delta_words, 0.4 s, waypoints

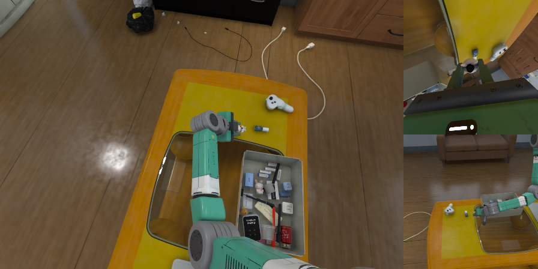R 148 743 357, 62 74 27, 1 -35 94, 33. Base. Camera 850, 0 91 41, 100 0 0

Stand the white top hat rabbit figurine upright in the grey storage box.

R right 24 up 30 near 45 tipaway 10 cw 16 tipleft 19 close 4 B500500500
